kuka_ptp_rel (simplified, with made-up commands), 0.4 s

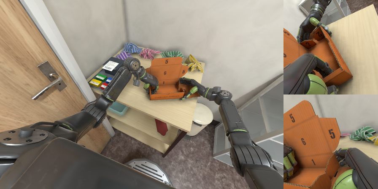R joints 43 14 -26 50 104 -60 -27, 596 -38 830, -23 84 -49, 88 39 27, 96, tips 18 -20 119, 21 115 119, 5 107 125, -13 104 122, -28 103 103. L joints 36 17 -19 89 54 -91 -39, 515 124 818, -1 1 -100, -40 91 2, 4, tips 16 -33 124, 22 -52 123, 6 -52 122, -11 -49 64, -21 -42 51. Torso joints 372. Base. Camera 93 26 1334, 59 22 -78, 35 -94 0

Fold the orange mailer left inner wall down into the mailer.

R: PTP_REL {A1 0.33, A2 -0.23, A3 0.01, A4 -0.81, A5 0.07, A6 -0.15, A7 -0.35}
R: SET_little({little_x 0.5, little_y 2.1, little_z -2.1})
L: PTP_REL {A1 4.49, A2 -1.84, A3 -1.28, A4 -8.71, A5 0.72, A6 -4.11, A7 2.75}
L: GRIP(0.0)
L: SET_thumb({thumb_x 2.5, thumb_y 3.3, thumb_z 2.0})
L: SET_index({index_x 0.7, index_y -0.2, index_z -0.2})
L: SET_middle({middle_x -0.5, middle_y -1.3, middle_z 0.9})
